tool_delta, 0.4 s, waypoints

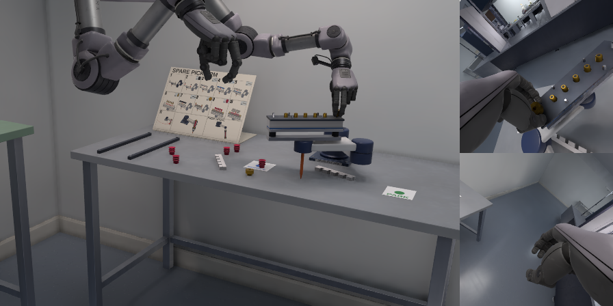R -20 156 1120, 1 100 0, 89 -1 -46, 32, tips 15 23 124, 23 71 125, 5 71 125, -11 40 66, -27 37 59. L 352 330 1645, 0 100 1, -1 -1 100, 24, tips 15 -27 124, 22 -64 125, 5 -67 125, -12 -43 55, -28 -40 51. Base. Camera 564, 1 28 96, 100 -3 0

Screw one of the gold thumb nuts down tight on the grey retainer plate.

R500500500500500500501t500499500i500499500m500500500r500501499l500500500 L500499500501501408507t500504500i500495500m500496500r500501502l500501502 B500500500
